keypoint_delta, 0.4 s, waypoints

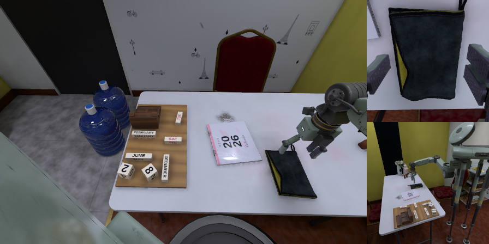R 394 512 314, -1 100 0, 100 1 -5, 90. Base. Head 33 49. Camera 1326, 0 75 66, 100 0 0

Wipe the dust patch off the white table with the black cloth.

R494550456502500496502498501 B500500500 E501500
